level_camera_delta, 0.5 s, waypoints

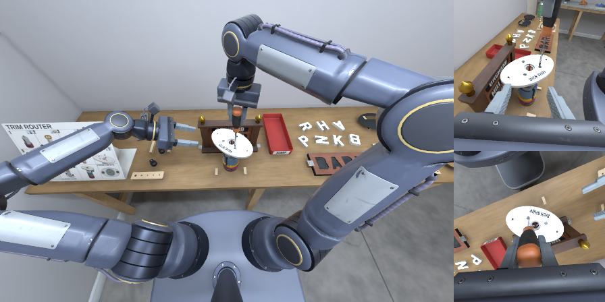R 33 353 361, 0 100 1, -97 -1 26, 29. L -125 438 357, 86 47 21, 23 1 -97, 60. Base. Head -3 56. Camera 728, 0 83 55, 100 0 0

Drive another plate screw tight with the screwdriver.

R499500497500379499471 L500500501500501499500 B500500500
